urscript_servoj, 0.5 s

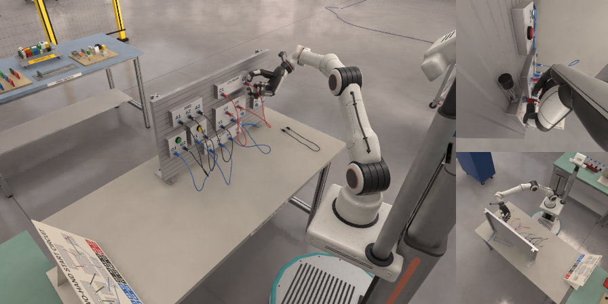R joints 47 44 61 21 108 50, 714 -309 354, 71 71 5, -8 15 -99, 10, tips 24 44 155, 25 90 156, 9 62 104, -14 59 90, -30 55 81. Torso joints 531. Base. Camera 43 970 1093, 40 -67 -63, -85 -52 1
servoj([0.8138, 0.7660, 1.0633, 0.3697, 1.8764, 0.8719])
rq_move(236)
set_thumb([0.024, 0.044, 0.155])
set_index([0.025, 0.090, 0.156])
set_middle([0.009, 0.062, 0.104])
set_ring([-0.014, 0.059, 0.090])
set_little([-0.030, 0.055, 0.081])
set_torso([0.531])
set_base([0.000, 0.000, 0.0000])

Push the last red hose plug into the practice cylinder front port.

servoj([0.8318, 0.7775, 1.0461, 0.3532, 1.9009, 0.8546])
rq_move(237)
set_middle([0.009, 0.062, 0.105])
set_ring([-0.014, 0.057, 0.094])
set_little([-0.030, 0.055, 0.084])
